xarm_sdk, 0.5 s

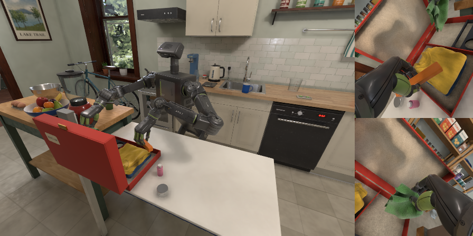R 656 -31 1008, 34 8 -94, 87 36 34, 0, tips 16 44 122, 22 56 126, 3 56 125, -12 50 121, -28 51 110. L 478 221 972, 1 -1 -100, -99 17 -1, 21, tips 15 -28 124, 21 -64 126, 4 -64 125, -13 -64 121, -27 -61 109. Base. Camera 857 850 1469, -64 -62 -45, -70 71 1
right.set_servo_cartesian([656.3, -31.0, 1008.3, 159.8, 3.0, 111.1])
right.set_gripper_position(0)
right.move_thumb(16.1, 44.2, 121.8)
right.move_index(22.3, 56.3, 125.7)
right.move_middle(3.0, 56.2, 125.2)
right.move_ring(-12.1, 49.6, 121.4)
right.move_little(-27.6, 51.0, 109.6)
left.set_servo_cartesian([477.8, 220.9, 971.7, -179.4, -0.3, -99.9])
left.set_gripper_position(187)
left.move_thumb(15.0, -28.1, 124.4)
left.move_index(21.2, -64.2, 125.7)
left.move_middle(3.8, -64.4, 124.9)
left.move_ring(-13.0, -63.7, 121.2)
left.move_little(-27.4, -60.8, 109.0)
base.move(0.0, 0.0, 0.0)

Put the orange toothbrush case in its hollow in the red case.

right.set_servo_cartesian([696.5, -2.7, 995.8, 159.5, 0.5, 113.9])
right.move_thumb(21.1, 79.0, 99.3)
right.move_index(19.0, 31.2, 113.3)
right.move_middle(4.7, 43.2, 118.6)
right.move_ring(-12.9, 50.3, 121.9)
right.move_little(-27.5, 51.4, 109.6)
left.set_servo_cartesian([477.5, 220.6, 972.0, -179.4, -0.3, -99.9])
left.set_gripper_position(53)
left.move_thumb(15.0, -44.4, 120.1)
left.move_index(20.2, -54.2, 122.8)
left.move_middle(4.1, -61.0, 123.7)
left.move_ring(-12.7, -61.2, 120.3)
left.move_little(-27.1, -60.7, 108.9)
base.move(-0.1, -0.1, 0.0)
